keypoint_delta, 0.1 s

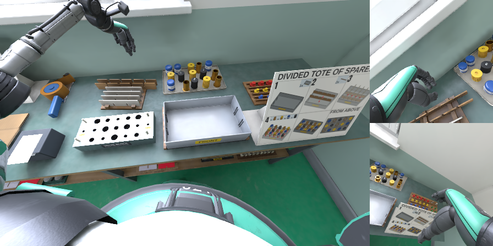R 362 -6 260, 0 100 0, 14 0 99, 96, tips 15 -12 123, 21 106 124, 4 106 125, -13 107 122, -28 104 102. L -258 312 596, 10 99 0, -3 0 -100, 13, tips 15 -33 125, 24 -61 126, 6 -61 125, -10 -40 67, -21 -39 59. Base. Head 8 53. Camera 521, -1 85 53, 100 1 0

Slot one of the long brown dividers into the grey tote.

R500500499 L449574491483501512482500503t500500500m500500500r500500500l500500501 B500500500
